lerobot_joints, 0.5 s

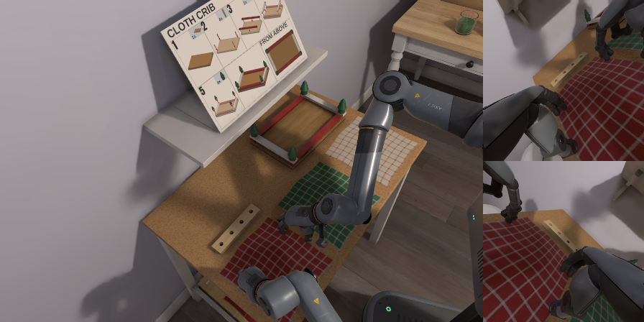R joints 81 49 -105 117 36 -71 117, 540 -54 48, -1 1 -100, 98 -21 -1, 57, tips 17 10 123, 27 83 125, 6 84 125, -13 40 66. L joints 27 38 -32 103 43 -66 9, 606 141 50, -2 0 -100, -83 55 2, 58, tips 17 -10 123, 27 -84 125, 6 -84 124, -13 -40 67. Torso joints 641. Base. Camera 459 471 1058, 25 -58 -77, -95 -29 -9
{"right_j1.pos": 81.0, "right_j2.pos": 48.9, "right_j3.pos": -104.8, "right_j4.pos": 116.9, "right_j5.pos": 36.4, "right_j6.pos": -71.1, "right_j7.pos": 116.9, "right_grip.pos": 60, "right_thumb_x.pos": 16.6, "right_thumb_y.pos": 9.7, "right_thumb_z.pos": 123.3, "right_index_x.pos": 26.9, "right_index_y.pos": 83.5, "right_index_z.pos": 124.7, "right_middle_x.pos": 5.6, "right_middle_y.pos": 83.8, "right_middle_z.pos": 124.7, "right_ring_x.pos": -13.1, "right_ring_y.pos": 40.4, "right_ring_z.pos": 66.5, "left_j1.pos": 26.9, "left_j2.pos": 38.4, "left_j3.pos": -32.2, "left_j4.pos": 103.2, "left_j5.pos": 42.7, "left_j6.pos": -66.4, "left_j7.pos": 9.3, "left_grip.pos": 60, "left_thumb_x.pos": 16.7, "left_thumb_y.pos": -9.9, "left_thumb_z.pos": 123.4, "left_index_x.pos": 27.0, "left_index_y.pos": -84.2, "left_index_z.pos": 124.9, "left_middle_x.pos": 5.6, "left_middle_y.pos": -84.0, "left_middle_z.pos": 124.5, "left_ring_x.pos": -13.1, "left_ring_y.pos": -40.3, "left_ring_z.pos": 66.7, "t1.pos": 641.2, "forward.pos": 0.0, "left.pos": 0.0, "turn_left.pos": 0.0}

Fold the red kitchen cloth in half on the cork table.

{"right_j1.pos": 79.4, "right_j2.pos": 44.6, "right_j3.pos": -104.7, "right_j4.pos": 113.2, "right_j5.pos": 36.2, "right_j6.pos": -72.2, "right_j7.pos": 118.7, "right_grip.pos": 60, "right_thumb_x.pos": 16.7, "right_thumb_y.pos": 9.7, "right_thumb_z.pos": 123.3, "right_index_x.pos": 27.0, "right_index_y.pos": 83.0, "right_index_z.pos": 124.6, "right_middle_x.pos": 5.6, "right_middle_y.pos": 83.4, "right_middle_z.pos": 124.7, "right_ring_x.pos": -13.3, "right_ring_y.pos": 40.5, "right_ring_z.pos": 65.9, "left_j1.pos": 27.9, "left_j2.pos": 35.5, "left_j3.pos": -34.3, "left_j4.pos": 99.0, "left_j5.pos": 39.1, "left_j6.pos": -64.2, "left_j7.pos": 11.0, "left_grip.pos": 60, "left_thumb_x.pos": 16.6, "left_thumb_y.pos": -9.9, "left_thumb_z.pos": 124.1, "left_index_x.pos": 26.6, "left_index_y.pos": -84.4, "left_index_z.pos": 124.9, "left_middle_x.pos": 5.6, "left_middle_y.pos": -83.8, "left_middle_z.pos": 124.4, "left_ring_x.pos": -13.2, "left_ring_y.pos": -40.2, "left_ring_z.pos": 66.3, "t1.pos": 641.1, "forward.pos": 0.0, "left.pos": 0.0, "turn_left.pos": 0.0}
